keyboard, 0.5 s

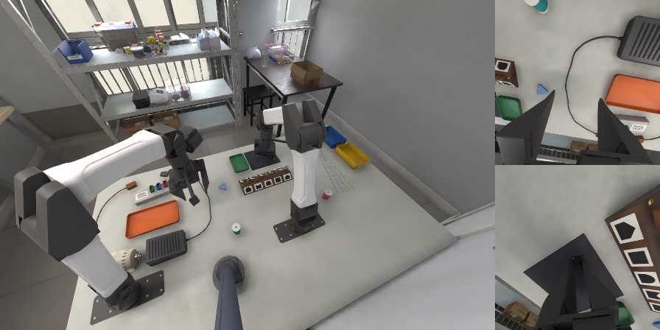R 128 627 582, 0 100 0, -2 0 -100, 17. L -188 524 302, 4 100 6, -94 5 -32, 75. Camera 641, 0 76 65, 100 0 0

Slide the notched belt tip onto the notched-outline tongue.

R> a1 r6 e16 x10
